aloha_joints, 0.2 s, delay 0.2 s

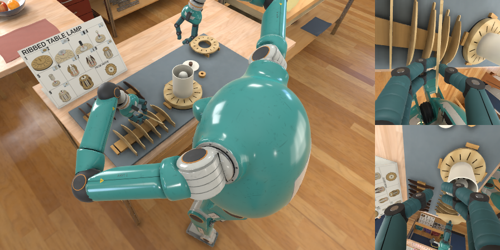R joints 63 96 -35 114 106 -81 -144, 431 -334 295, 24 21 -95, -97 -1 -25, 13, tips 0 -16 146, 12 14 147, -12 14 146. L joints 67 44 -48 106 -91 82 -23, 407 22 149, -13 -46 -88, 0 -89 46, 0, tips 0 8 145, 12 -8 147, -12 -8 146. Torso joints 474. Base. Camera -58 484 953, 28 -51 -81, -86 -51 2
[1.166, 0.760, -0.837, 1.854, -1.580, 1.431, -0.407, 0.00, 0.000, 0.008, 0.145, 0.012, -0.008, 0.147, -0.012, -0.008, 0.146, 1.095, 1.674, -0.604, 1.983, 1.853, -1.410, -2.510, 0.10, 0.000, -0.016, 0.146, 0.012, 0.014, 0.147, -0.012, 0.014, 0.146, 0.474, 0.000, 0.000, 0.000]

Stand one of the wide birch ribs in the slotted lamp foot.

[0.890, 0.685, -0.772, 2.036, -1.837, 0.926, -0.687, 0.00, 0.000, -0.004, 0.139, 0.012, 0.002, 0.142, -0.012, 0.002, 0.142, 1.095, 1.674, -0.604, 1.984, 1.853, -1.410, -2.509, 0.10, 0.000, -0.016, 0.145, 0.012, 0.014, 0.147, -0.012, 0.014, 0.146, 0.474, 0.000, 0.000, 0.000]
